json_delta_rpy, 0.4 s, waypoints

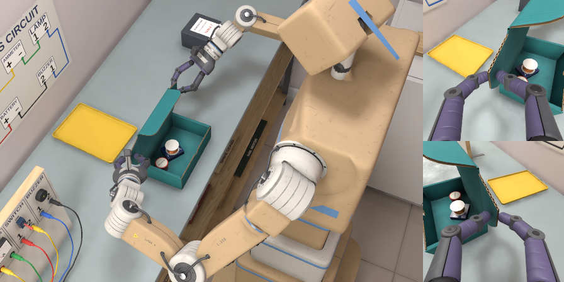R 509 -120 148, 41 77 -49, 88 -47 0, 10, tips 0 -12 146, 0 14 146. L 501 170 147, 45 -74 -50, -85 -52 0, 7, tips 0 12 146, 0 -12 147. Base. Camera -65 800 1383, 25 -52 -82, -90 -44 0

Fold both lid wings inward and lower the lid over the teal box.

{"right": {"position": {"x": 0.3, "y": 2.2, "z": 0.2}, "grip": 0.00, "thumb": {"thumb_x": 0.0, "thumb_y": 10.0, "thumb_z": -3.6}, "index": {"index_x": 0.0, "index_y": -13.0, "index_z": -4.6}}, "left": {"position": {"x": -0.3, "y": -2.1, "z": -0.3}, "grip": 0.00, "thumb": {"thumb_x": 0.0, "thumb_y": -14.5, "thumb_z": -6.8}, "index": {"index_x": 0.0, "index_y": 21.6, "index_z": -10.2}}, "base": {"forward": 0.1, "left": 0.0, "turn_left": 0.0}}
